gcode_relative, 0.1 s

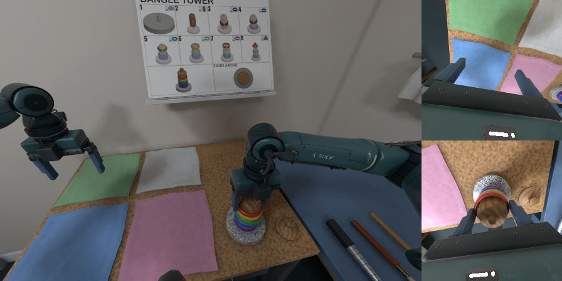R 348 -177 914, 1 0 -100, 0 -100 0, 74. L 502 284 981, 0 0 -100, 0 -100 0, 110. Base. Head -12 35. Camera 116 -18 1307, 80 -17 -57, -21 -98 0

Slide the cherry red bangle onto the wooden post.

T1 G91 G1 X-0.2 Y-0.5 Z-0.1 A0.0 B0.0 C0.0 S94.1
